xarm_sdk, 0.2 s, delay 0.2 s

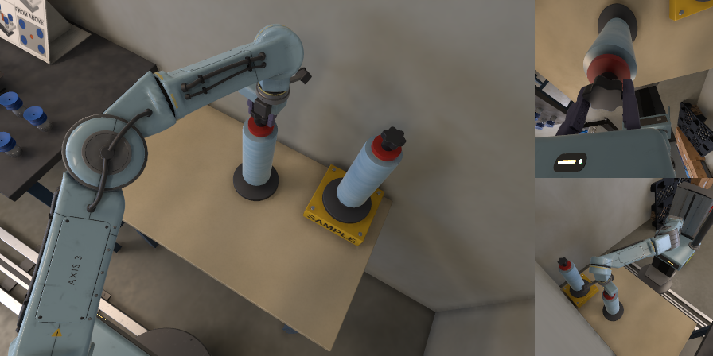R 718 14 1074, 0 -1 -100, -12 -99 1, 45. Camera 304 -171 1648, 43 18 -88, 50 -86 7
arm.set_servo_cartesian([717.6, 14.0, 1074.3, 179.7, -0.3, -6.7])
arm.set_gripper_position(530)

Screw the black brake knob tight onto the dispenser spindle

arm.set_servo_cartesian([707.0, 17.9, 1077.2, 179.8, -0.4, -34.4])
arm.set_gripper_position(417)
